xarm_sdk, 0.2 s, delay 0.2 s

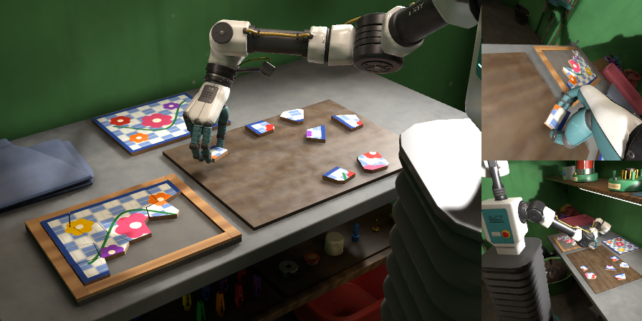R 413 -492 906, 0 0 -100, 56 83 0, 46, tips 14 15 124, 24 76 125, 6 77 125, -10 42 57, -22 42 51. Base. Camera 446 771 1599, -6 -87 -49, -100 8 -1
arm.set_servo_cartesian([412.6, -492.2, 905.8, -179.9, -0.1, 146.1])
arm.set_gripper_position(409)
arm.move_thumb(14.5, 15.5, 124.0)
arm.move_index(23.8, 76.1, 125.3)
arm.move_middle(6.1, 77.3, 125.2)
arm.move_ring(-10.2, 41.6, 56.6)
arm.move_little(-21.7, 41.6, 50.9)
base.move(0.0, 0.0, 0.0)

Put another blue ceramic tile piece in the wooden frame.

arm.set_servo_cartesian([426.1, -463.6, 914.5, -181.8, 0.0, 125.0])
arm.set_gripper_position(276)
arm.move_thumb(15.0, 24.4, 123.0)
arm.move_index(23.3, 72.0, 124.2)
arm.move_middle(6.1, 72.7, 124.3)
arm.move_ring(-10.4, 41.8, 56.6)
arm.move_little(-21.3, 41.6, 50.6)
base.move(0.0, 0.2, 0.0)
